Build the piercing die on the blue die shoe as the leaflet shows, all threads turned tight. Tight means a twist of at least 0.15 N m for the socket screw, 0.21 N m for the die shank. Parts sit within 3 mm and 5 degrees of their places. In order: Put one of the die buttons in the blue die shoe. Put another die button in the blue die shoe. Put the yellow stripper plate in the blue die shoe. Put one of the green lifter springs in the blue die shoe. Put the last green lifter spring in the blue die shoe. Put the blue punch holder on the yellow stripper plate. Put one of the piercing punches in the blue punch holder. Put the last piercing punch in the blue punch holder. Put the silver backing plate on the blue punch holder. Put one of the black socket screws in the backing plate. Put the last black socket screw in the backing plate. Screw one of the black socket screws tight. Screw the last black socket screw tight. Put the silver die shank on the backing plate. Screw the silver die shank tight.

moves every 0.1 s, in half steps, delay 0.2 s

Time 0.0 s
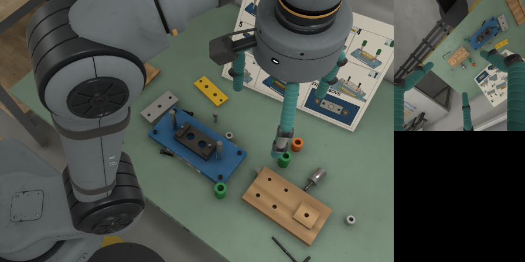C561 R525622327500600500420500560128e473565306

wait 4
R488510508
R474522515
R454534528
R437542539
R424540548
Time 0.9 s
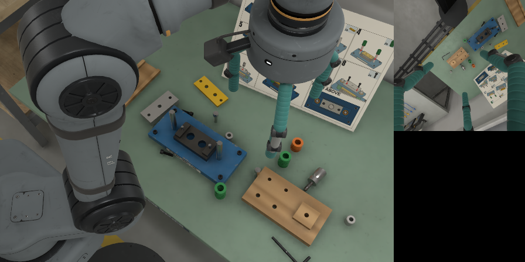C561 R522625328500600500420500560128e470565306

R416534554
R416540554
R420552549
R430568542
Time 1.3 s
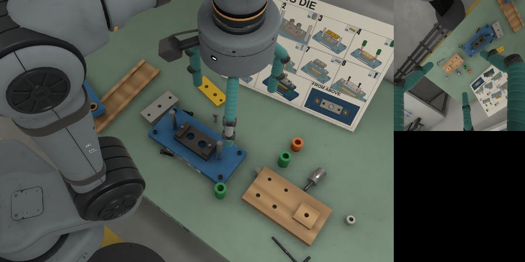C561 R509633336500600500420500561128e457564306

R442580536
R452590532
R458594528
R462598523503502501500
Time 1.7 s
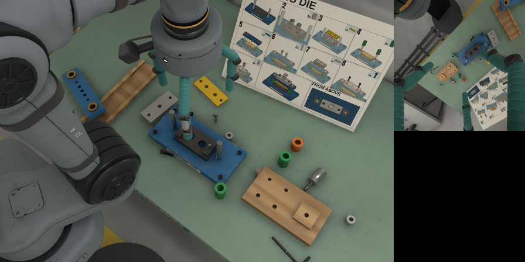C561 R490648347500600499420501561128e449564308

R467594519
R477570516
R487544509
R493534507e524500511
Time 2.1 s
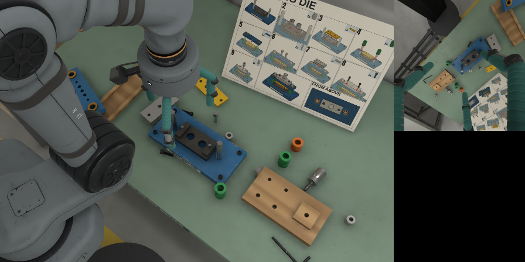C561 R482670353500600499421500561128e450564315

R492532506e542502501
R492532506e543502503
R492534506e537504509
R490532507e531506513
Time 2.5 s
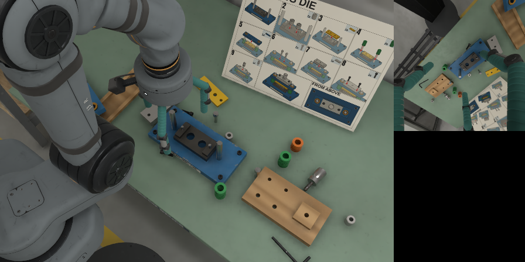C561 R479679355500600499421500561128e456564319

R493518504
R498504501
hold
hold
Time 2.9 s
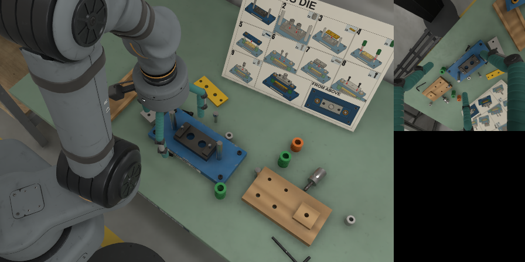C561 R477685356500600500421501561128e462565322

hold
hold
hold
R500504500
R500514500e502514499
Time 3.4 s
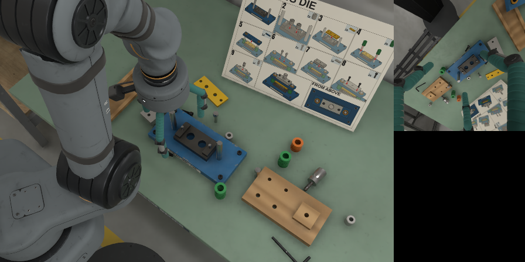C561 R477685356500600500421500561128e462565322

R500530500e501532497
R500542500e500542500
R500552500e503544508
R500550500e503544508
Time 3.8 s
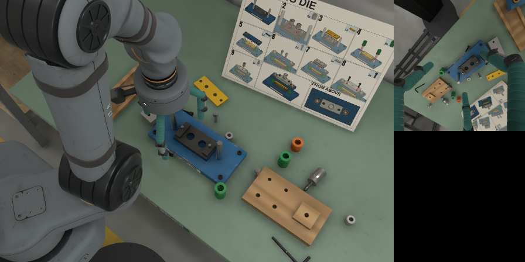C561 R477688356500600500421500561128e462568322

R500544500e502542503
R500540500e500540500
R500540500e500540500
R500538500e499540498
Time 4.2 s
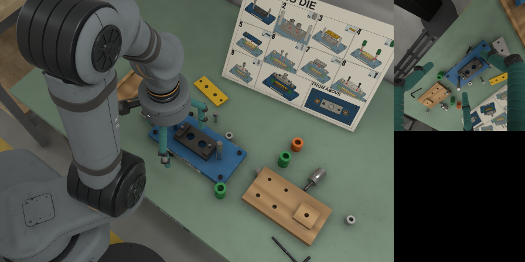C561 R477699356500600500421500561128e463578324

R500538500e499540498
R500538500e498540497
R500530500e495540489
R500516500e495526489
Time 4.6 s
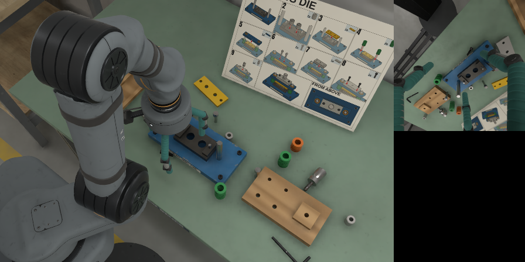C561 R477708356500600500421500561128e463587323

R500504500
hold
hold
hold
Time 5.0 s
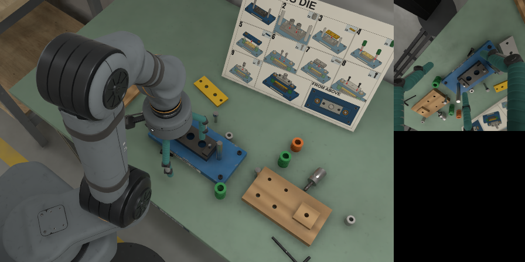C561 R477712356500600500421500561128e462592322

R502500499500500500460
R513490494500500500460
R528480488500500500460e512500471
R552474480500500500460e525502462
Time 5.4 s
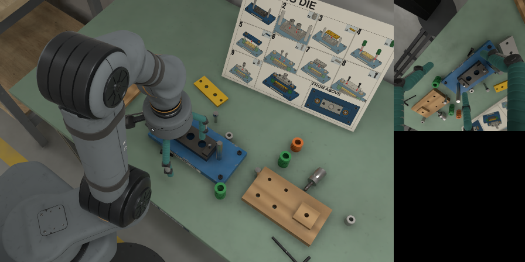C561 R477712356500600500421500561128e462592322

R575474472500500500460e529504464
R590478466500500500460
R598486463500500500460
R601492461499500498460
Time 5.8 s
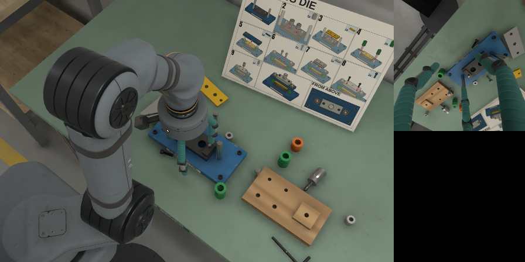C561 R488707352500600500421500561099e466592315

R603494460499500498461
R604494462
R603496463
R601500461
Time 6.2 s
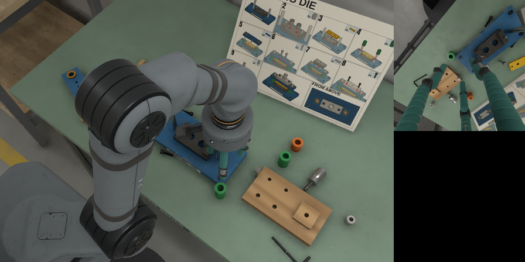C561 R510704343499600500421499561063e476595311

R601500461
R601502461
R603504463
R603508463
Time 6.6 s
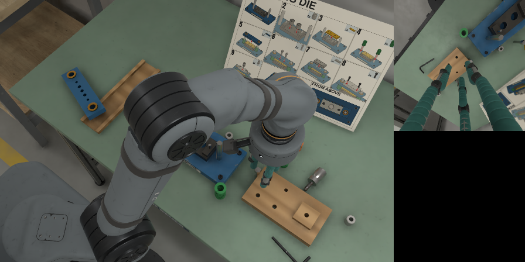C561 R532704335499600500421499561042e489600310

R601510461
R600514462
R600520462
R598534466
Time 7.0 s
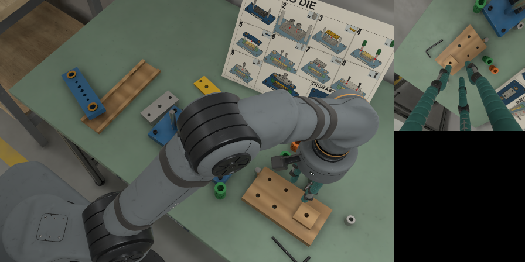C561 R555705327499600500421499561042e504609308

R591546470
R573558475
R554566483
R537554490
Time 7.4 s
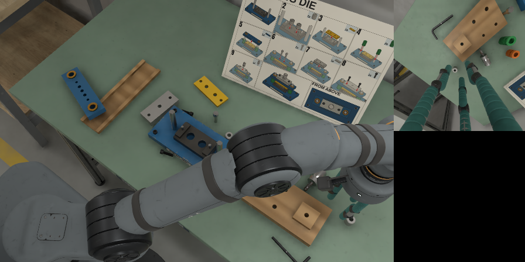C561 R576712319498600500421499561042e520627307

R524536496
R512518499
hold
hold
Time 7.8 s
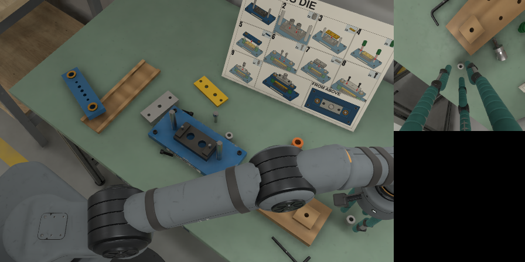C561 R584723316499600500421499561042e527641306

hold
R501500502
hold
hold
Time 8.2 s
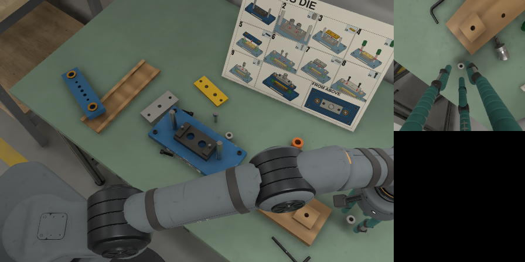C561 R585724316500600500421500561042e527641306

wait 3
R501514504
R502530506
R501538509
R502538506
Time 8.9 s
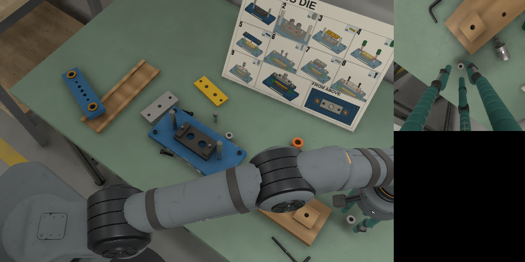C561 R585726317500600500421500561042e527642306

R501532502
R502522499
hold
R500502500
